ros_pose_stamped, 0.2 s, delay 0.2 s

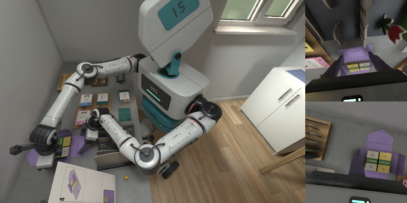R 654 -89 868, 24 -11 -96, -41 -91 0, 0. L 512 -141 838, 49 -23 -84, 43 90 0, 100. Base. Camera 493 339 1569, -49 -48 -72, -76 65 9
right_pose: {position: {x: 0.6544, y: -0.0892, z: 0.8682}, orientation: {x: 0.969, y: -0.208, z: 0.131, w: 0.028}}
right_gripper: {position: 0.0000}
left_pose: {position: {x: 0.5119, y: -0.1408, z: 0.8376}, orientation: {x: 0.210, y: 0.935, z: -0.062, w: 0.277}}
left_gripper: {position: 0.0997}
base: {forward: 0.0000, left: 0.0000, turn_left: 0.000}

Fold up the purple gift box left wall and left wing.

right_pose: {position: {x: 0.6570, y: -0.0859, z: 0.8537}, orientation: {x: 0.969, y: -0.208, z: 0.130, w: 0.028}}
left_pose: {position: {x: 0.5120, y: -0.1406, z: 0.8250}, orientation: {x: 0.209, y: 0.938, z: -0.060, w: 0.269}}
base: {forward: 0.0000, left: 0.0001, turn_left: 0.000}
